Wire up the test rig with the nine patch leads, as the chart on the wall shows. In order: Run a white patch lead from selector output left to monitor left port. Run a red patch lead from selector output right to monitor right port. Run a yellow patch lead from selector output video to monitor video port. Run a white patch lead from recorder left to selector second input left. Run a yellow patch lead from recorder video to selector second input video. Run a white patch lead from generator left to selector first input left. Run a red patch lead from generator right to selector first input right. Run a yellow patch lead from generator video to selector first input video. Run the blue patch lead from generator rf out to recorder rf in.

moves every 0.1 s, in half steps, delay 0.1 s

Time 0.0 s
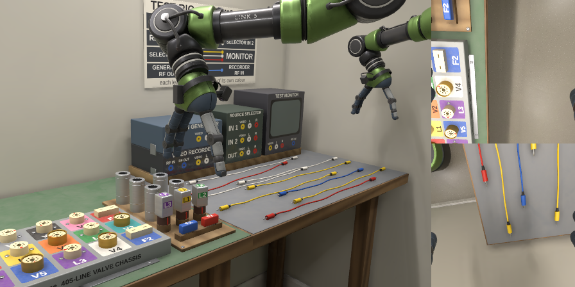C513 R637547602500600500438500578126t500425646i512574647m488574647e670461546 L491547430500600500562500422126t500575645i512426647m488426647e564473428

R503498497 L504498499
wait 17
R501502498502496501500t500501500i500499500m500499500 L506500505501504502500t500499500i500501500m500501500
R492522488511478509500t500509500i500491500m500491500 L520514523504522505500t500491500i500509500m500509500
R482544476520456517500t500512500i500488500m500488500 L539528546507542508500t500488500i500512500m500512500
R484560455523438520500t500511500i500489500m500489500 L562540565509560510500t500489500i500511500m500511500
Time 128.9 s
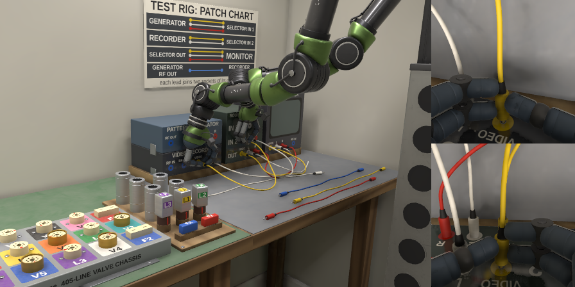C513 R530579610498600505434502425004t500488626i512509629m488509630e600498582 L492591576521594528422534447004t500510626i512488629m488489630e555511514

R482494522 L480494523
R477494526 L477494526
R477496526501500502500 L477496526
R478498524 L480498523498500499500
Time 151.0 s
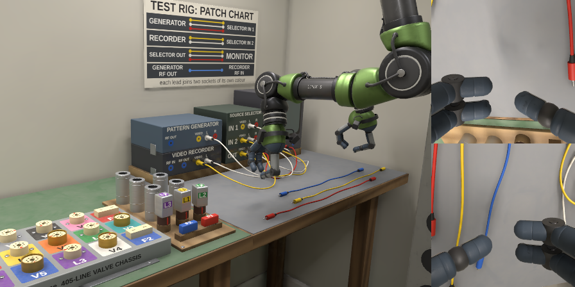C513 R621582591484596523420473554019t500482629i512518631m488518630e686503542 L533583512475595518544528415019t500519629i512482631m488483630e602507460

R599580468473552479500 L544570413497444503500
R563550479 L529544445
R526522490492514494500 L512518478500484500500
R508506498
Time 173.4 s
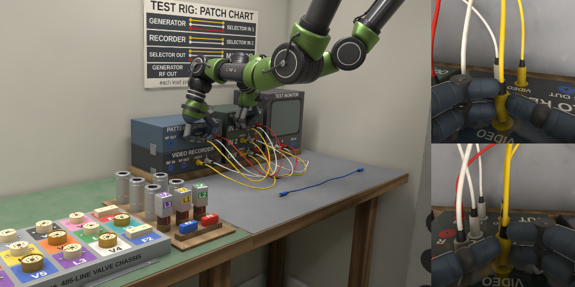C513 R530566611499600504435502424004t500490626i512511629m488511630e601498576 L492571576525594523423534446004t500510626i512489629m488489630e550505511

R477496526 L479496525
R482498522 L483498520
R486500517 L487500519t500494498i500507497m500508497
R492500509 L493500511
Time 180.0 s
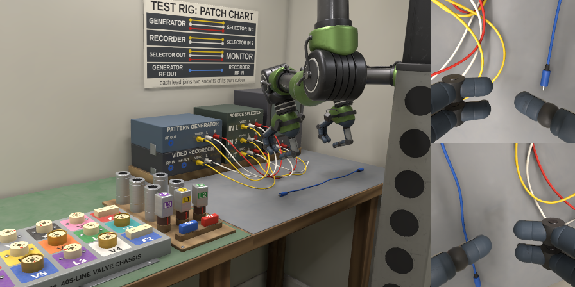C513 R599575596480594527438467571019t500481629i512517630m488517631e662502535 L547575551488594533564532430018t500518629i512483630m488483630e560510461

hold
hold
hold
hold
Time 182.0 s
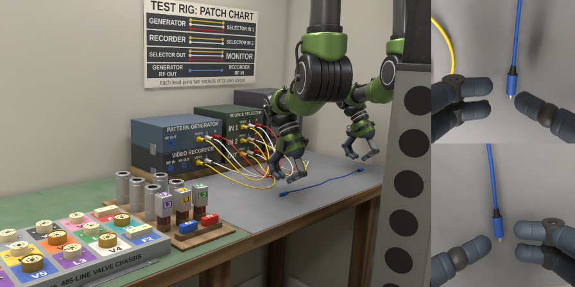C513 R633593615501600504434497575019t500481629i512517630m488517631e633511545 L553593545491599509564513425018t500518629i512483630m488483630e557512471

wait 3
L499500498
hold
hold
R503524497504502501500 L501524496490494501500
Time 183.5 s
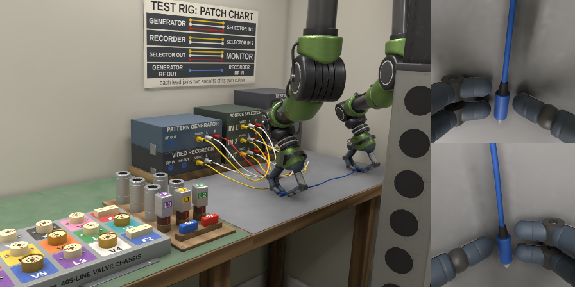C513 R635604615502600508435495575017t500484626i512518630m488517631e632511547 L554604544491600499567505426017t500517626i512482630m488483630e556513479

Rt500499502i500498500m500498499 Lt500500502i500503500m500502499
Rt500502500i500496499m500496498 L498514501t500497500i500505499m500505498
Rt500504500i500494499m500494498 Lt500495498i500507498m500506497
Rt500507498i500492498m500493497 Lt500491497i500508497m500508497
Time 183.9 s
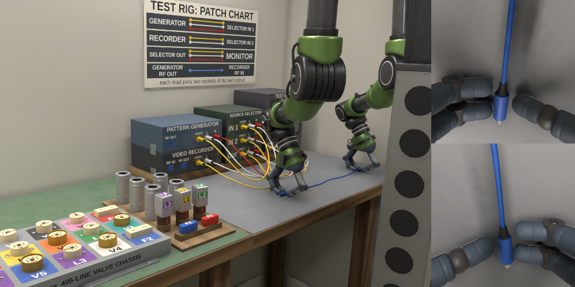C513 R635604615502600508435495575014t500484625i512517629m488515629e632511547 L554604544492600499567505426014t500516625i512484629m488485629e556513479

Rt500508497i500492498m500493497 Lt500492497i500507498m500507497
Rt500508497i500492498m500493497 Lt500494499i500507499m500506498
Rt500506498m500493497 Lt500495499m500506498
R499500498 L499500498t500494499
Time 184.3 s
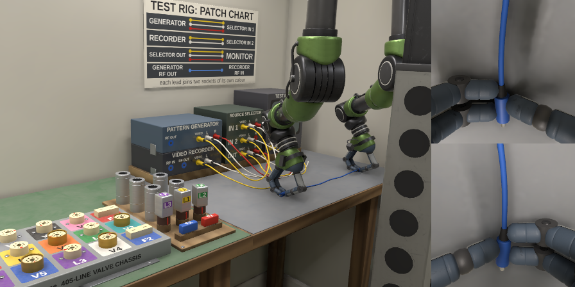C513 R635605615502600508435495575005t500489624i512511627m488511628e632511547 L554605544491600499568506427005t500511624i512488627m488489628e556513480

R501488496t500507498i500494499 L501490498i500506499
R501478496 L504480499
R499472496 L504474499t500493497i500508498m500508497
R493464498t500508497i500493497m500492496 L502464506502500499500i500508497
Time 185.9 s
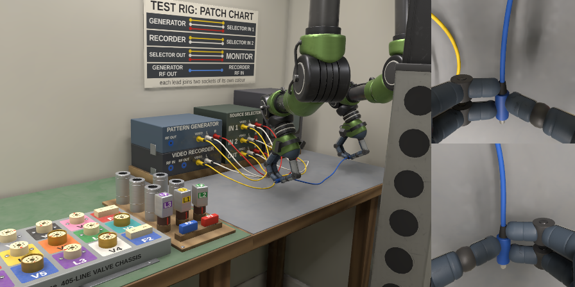C513 R622592618496600508425491566004t500489626i512510630m488511630e635511545 L549594547490599510557514419005t500510627i512489630m488488630e556513474

R354434476504434528500 L410474473515566514500t500493496i500508496m500508495
R358434454507434529500 L410474471507564515500t500492495m500509495
R364436437510434533500 L412474473498562513500t500490494i500509495m500510494
R364438431510436533500 L416474478493562511500
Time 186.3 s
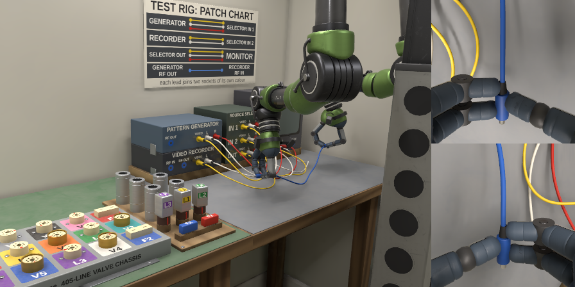C513 R595580613476597506408475530004t500489626i512510630m488511630e644510547 L533589542490597523518524405004t500510626i512489630m488489630e561511467

R364440427506438532500 L418476483487562504500t500491495m500510495
R363442427502438529500 L417476488484562501500
R360444426499436523500 L411480490485562498500
R358446426498436520500 L408484493489562497500
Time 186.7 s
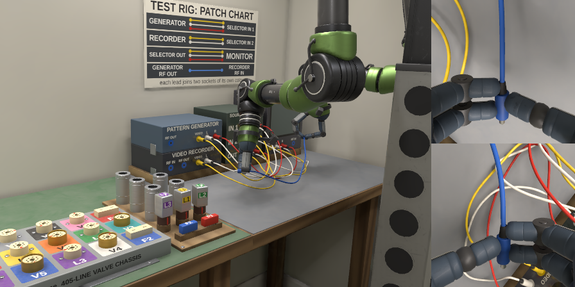C513 R572570601460592497408460495004t500489626i512510630m488511630e649510552 L519585540497598518483517403004t500510626i512489630m488489631e562512471

R359452422497436518500 L401490499493562498500
R361458415497436518500 L399496504498562501500
R369468400499436517500 L395504511501562502500
R377476387499440517500 L393510520503558503500
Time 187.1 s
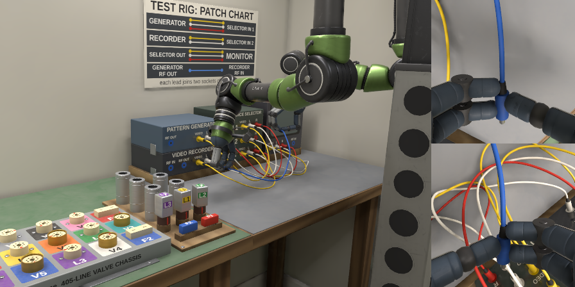C513 R549563587456588481420452464004t500489626i512510630m488511630e640512562 L503584540505599516450516415004t500510626i512489630m488489631e559513478

R388482375500444519500 L395514526503554503500
R400486372500450519500 L400516529503550503500
R416488384499456517500 L409518532503544503500
R433490404500466515500 L419518535502534501500
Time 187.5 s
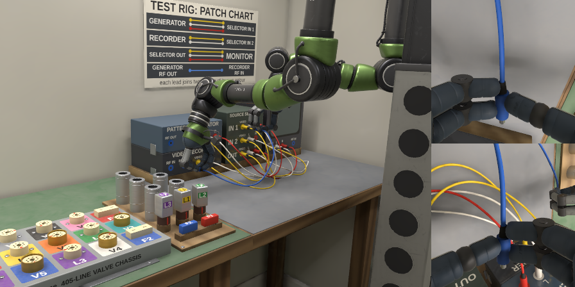C513 R531560567455584468439445442004t500489626i512510630m488511630e631513565 L486587545509598515427517433004t500510626i512489630m488489631e552513487

R458494438499478509500 L433520541502520501500
L447518546502510501500
R495498491499496502500 L467514535
hold
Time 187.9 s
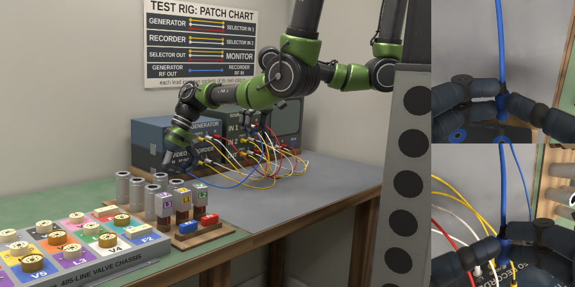C513 R525559559456582463447443437004t500489626i512510630m488511630e627513565 L476591552510598515421517441004t500510626i512489630m488489631e544512495

hold
hold
hold
hold
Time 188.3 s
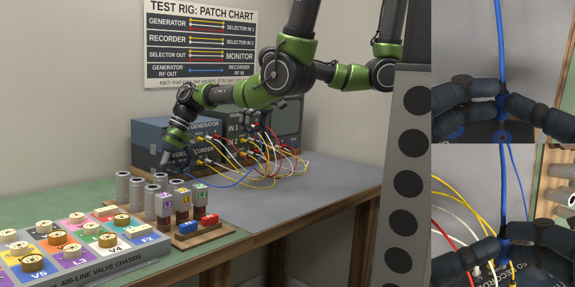C513 R525559559455582463447443437004t500489626i512510630m488511630e627513565 L475591553510598515421517441004t500510626i512489630m488489631e543512496

L494498506
L488498514
L484498517501502502500
L486500517
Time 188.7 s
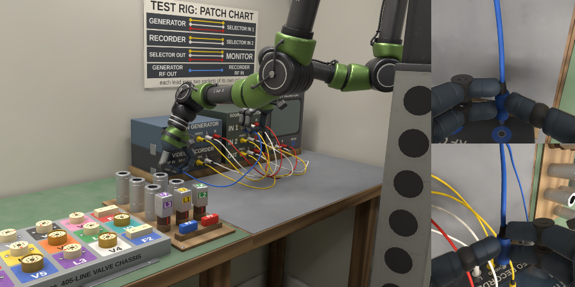C513 R525559559455582463447443437004t500489626i512510630m488511630e627513565 L473591554510598516421517441004t500510626i512489630m488489631e542511497

L490498514
L491498511
L492498509
L494498508
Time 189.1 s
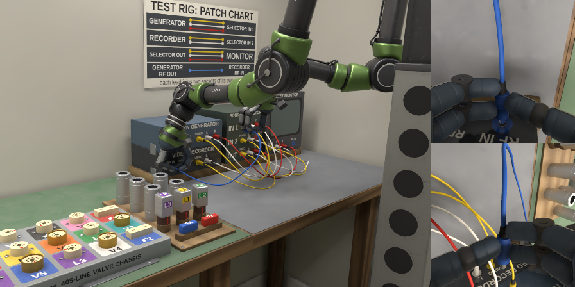C513 R525559559455582463447443437004t500489626i512510630m488511630e627513565 L471591556509598516421517441003t500510626i512489630m488489631e540510499

hold
hold
hold
L499498502
hold
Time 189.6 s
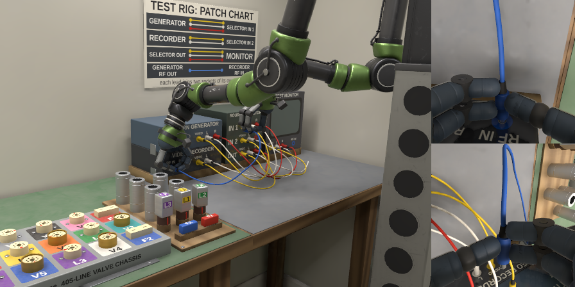C513 R525559559455582463447443437004t500489626i512510630m488511630e627513565 L471591557509598516421517441003t500510626i512489630m488489630e539510500

L495496506
L492496509
L488496514
L482496518
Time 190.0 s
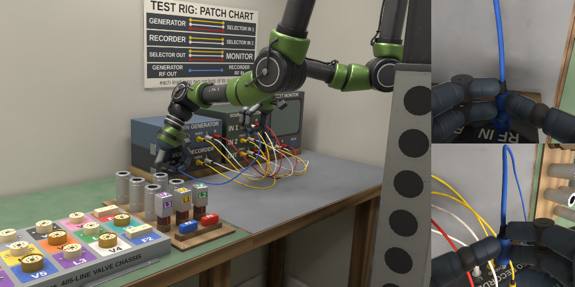C513 R526559559455582463447443437004t500489626i512510630m488511630e627513565 L471591557509598515421517441003t500510626i512489630m488489631e539510500

L481494520
L483494520
R500500500 L483496520499500498500
L484496517
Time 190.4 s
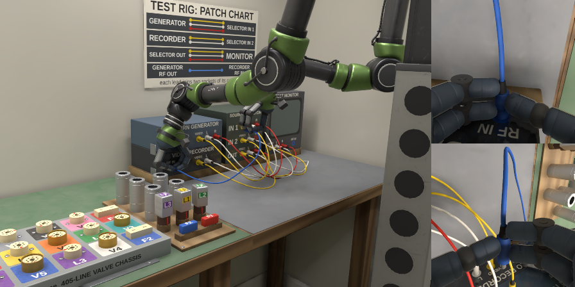C513 R526559558455582463447443437004t500489626i512510630m488511630e627513565 L470591558508598516421517441003t500510626i512489630m488489631e538510501

L491498511
L497496503
L502496499
L505498494
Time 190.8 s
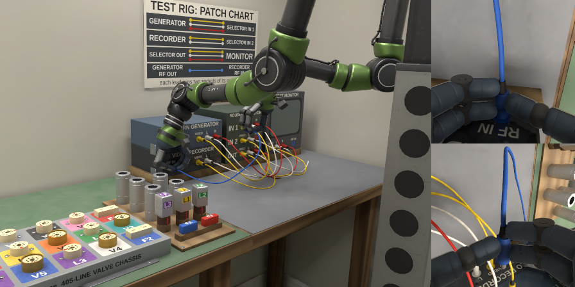C513 R526559559455582463447443437004t500489626i512510630m488511630e627513565 L470591558508598517421517441003t500510626i512489630m488489631e538510501

L505498496
hold
hold
hold
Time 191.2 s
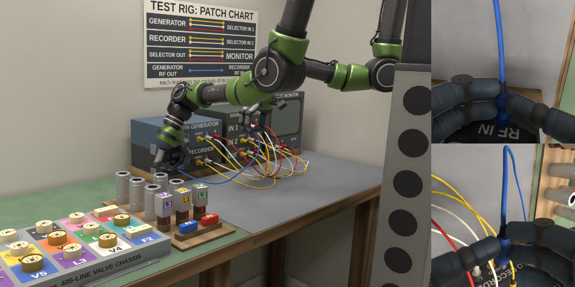C513 R525559559455582463447443437004t500489626i512510630m488511630e627513565 L470591558509598516421517441003t500510626i512489630m488489631e538510501

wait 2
L503498497t500492496i500508496m500509495
Lt500499499i500502498m500503497
Lt500506502i500496500m500496499
Lt500508503i500494501m500494500
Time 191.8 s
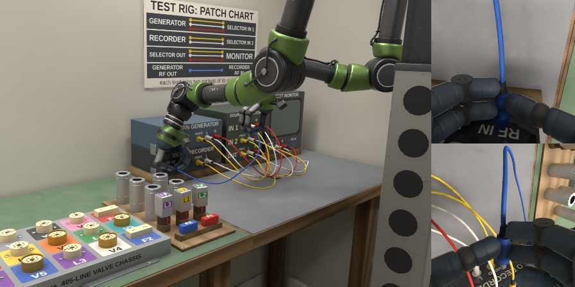C513 R525559559455582463447443437004t500489626i512510630m488511630e627513565 L470591558509598516421517441006t500512627i512488630m488488630e538510501

Lt500508503i500493501m500494501
Li500496501m500496501
Lt500502500
hold
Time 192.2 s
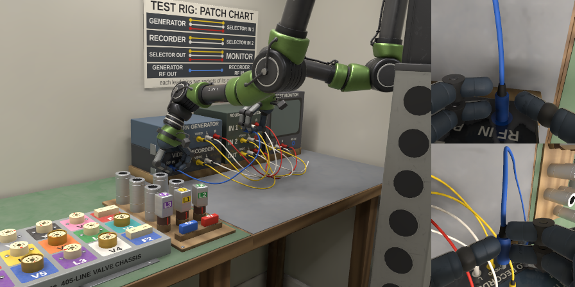C513 R525559559455582463447443437004t500489626i512510630m488511630e627513565 L470591558509598516421517441019t500519630i512483631m488483631e538510501

L503490497
L505474490
L509462481500498500500
L513458473500496500500
L519452454498488501500
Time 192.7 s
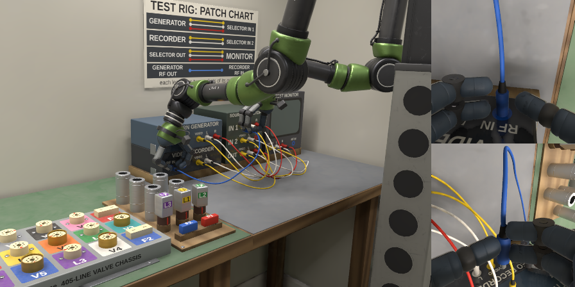C513 R525559559455582463447443437004t500489626i512510630m488511630e627513565 L471587556509598516421517441019t500519629i512483631m488482631e541511498

L529444430496480499500
L538434405494470500500
L547426387493462498500
R488502493 L550424376493456498500
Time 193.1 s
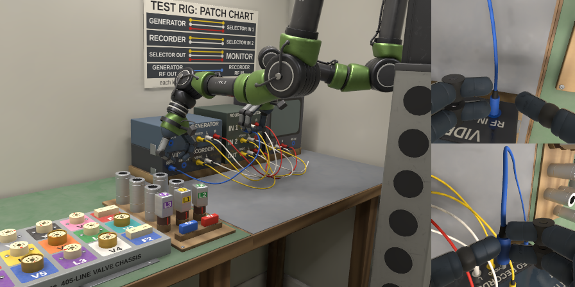C513 R525559559455582463447443437004t500489626i512510630m488511630e627513565 L475578544507599515429516431019t500519629i512483631m488482631e549513489

R463508488 L552428371491454499500
R428516478 L549438374491452499500
R392524468 L543452382491454497500
R369528463 L537466395491454497500
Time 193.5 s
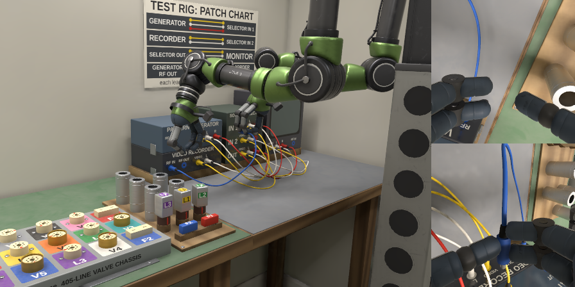C513 R518561556455582463447443437004t500489626i512510630m488511630e617512565 L483566523504599513450513415019t500519629i512483631m488482631e561513480

R355530459 L531474405491458497500
R363528463 L527480418491464499500
R378524471500502500500 L524484434493470498500
R401520484 L517488453496478499500
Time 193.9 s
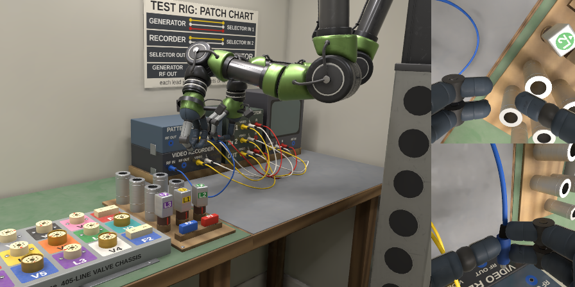C513 R495567550456582463447443437004t500489626i512510630m488511631e594506563 L488562508503600509471510405019t500519629i512483631m488482631e567512477

R418516500 L512492471498486499500
R430516511 L508496485
R434514518
R448512516
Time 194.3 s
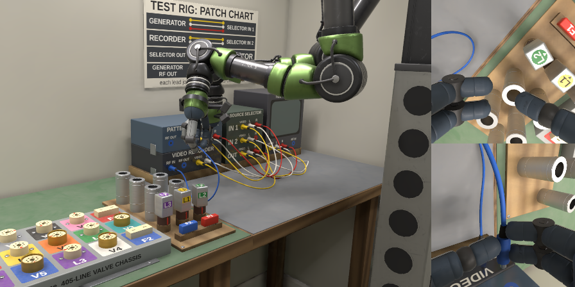C513 R480570550456582463447443437004t500489626i512510630m488511631e579498563 L490561503503600508479509403019t500519629i512483631m488482631e569512477

R470504511
hold
R501498502
hold
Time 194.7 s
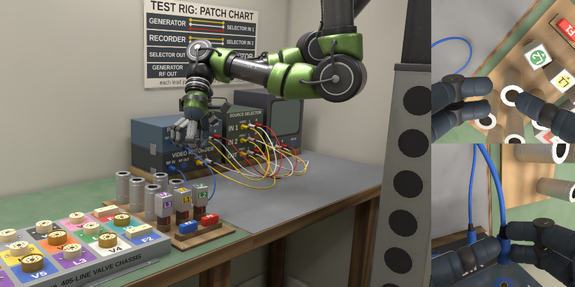C513 R475571552456582463447443437004t500489626i512510630m488511631e574495564 L490561503503600508479508403019t500519629i512483631m488482631e569512477

hold
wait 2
L502498501
hold
hold
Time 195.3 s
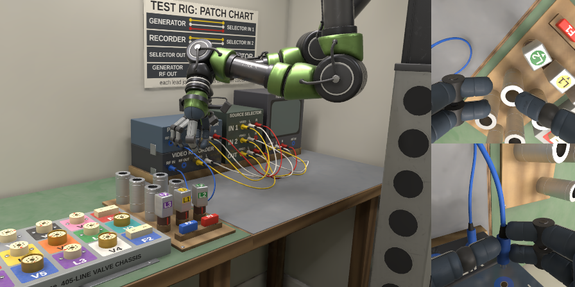C513 R475571552456582464447443437004t500489626i512510630m488511631e574495563 L490561503503600508479508403019t500519629i512483631m488482631e569512477

R496494507
R488494516498500499500
R483494520
R485496519
R490496516
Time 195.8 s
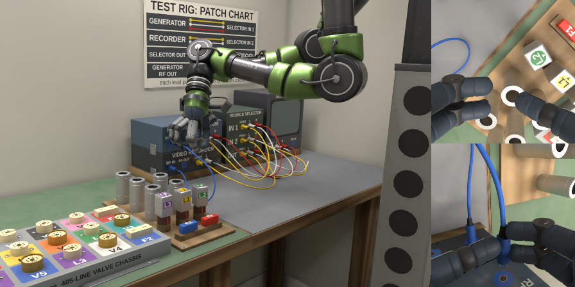C513 R473571553456582463446443438004t500489626i512510630m488511631e572493564 L490561503503600508479508403019t500519629i512483631m488482631e569512477

R493498511
R495498510
R494498508
R498498507
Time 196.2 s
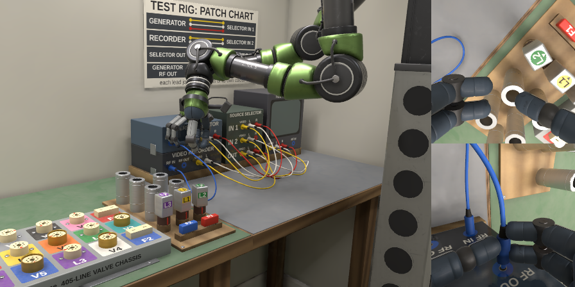C513 R471571556456582462446443438004t500489626i512510630m488510630e569491565 L490561503503600508479508403019t500519629i512483631m488482631e569512477

hold
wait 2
R499496504
R496496507
R493496511
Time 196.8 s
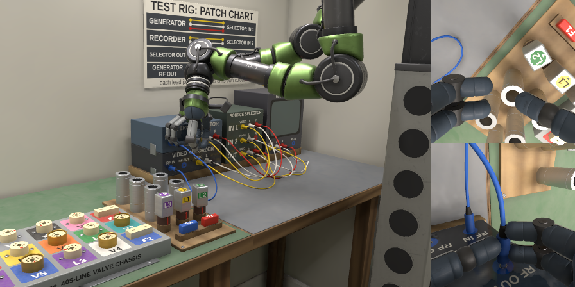C513 R471571556456582463446443438004t500489626i512510630m488511630e568490566 L490561503503600508479508403019t500519629i512483631m488482631e569512477

R488496516
R486494521
R484494524
R482494524
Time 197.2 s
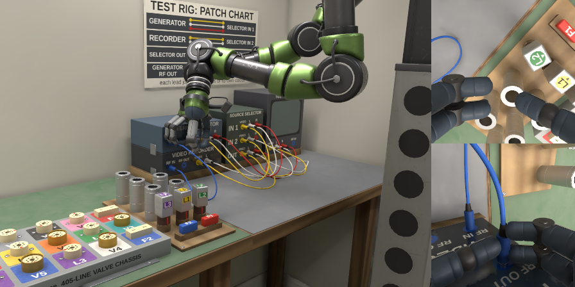C513 R470571557457582462446443438004t500490626i512510630m488511630e566488566 L490561502503600508479509403019t500519629i512483631m488482631e569512477

R483496520
R488498514500500500500
R494498508
R501498502
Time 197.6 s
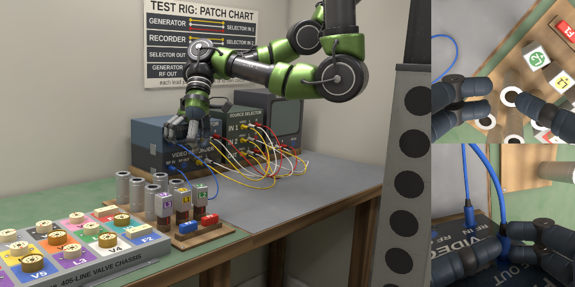C513 R469571558456582464446443438003t500490626i512511630m488511630e566488566 L490560502503600508479509403019t500519629i512483631m488482631e569512477

R505498496
R508498493
hold
hold
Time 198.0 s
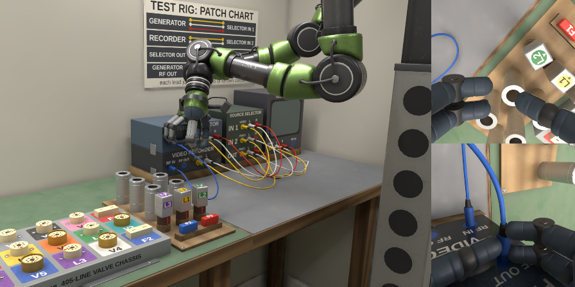C513 R469571558456582463446443438003t500490626i512510630m488510630e567489566 L490561503503600508479508403019t500519629i512483631m488482631e569512477

R507498496t500507497i500493496m500492496
Rt500504499i500495497m500494497
Rt500502500i500497498m500496498
Rt500501501i500498499m500497499
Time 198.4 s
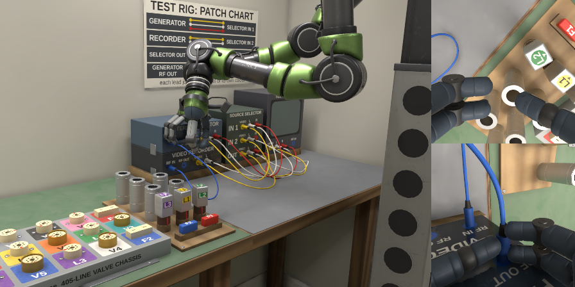C513 R469570557456582463446443438004t500489628i512510630m488510630e567489566 L490561503503600508479508403019t500519629i512483631m488482631e569512477

Rt500501500
hold
Rt500500499i500500499m500499499
Rt500497500i500504500m500503499
Rt500494501i500507501m500506500
Rt500494501i500507501m500507500
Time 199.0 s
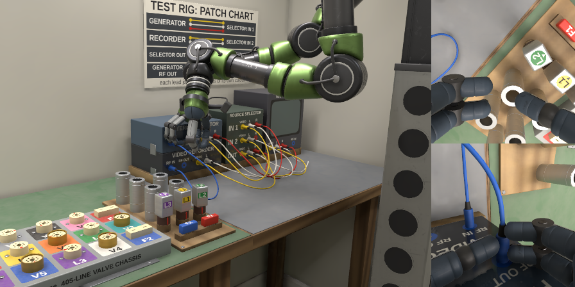C513 R470570557457582463446443438007t500487628i512511630m488511630e568490566 L490561503503600508479508403019t500519629i512483631m488482631e569512477

hold
Rt500498501
R511486503
R524472503
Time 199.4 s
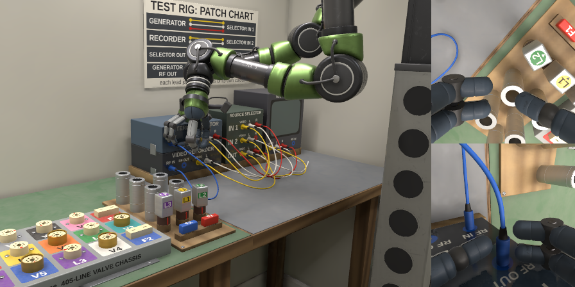C513 R470571557457582463446443438018t500482629i512517631m488517630e568490566 L490561503503600508479508403019t500519629i512483631m488482631e569512477

R537466505
R548468506501502502500
R556474506502504501500
R564476505503506503500
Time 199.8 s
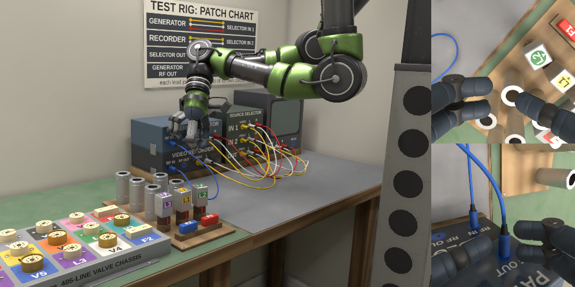C513 R476566558456582463446443438019t500482630i512517631m488518630e578497566 L490561503503600508479508403019t500519629i512483631m488482631e569512477

R590472508503508503500
R622466510504510505500
R648462513506512505500
R662460515506514506500
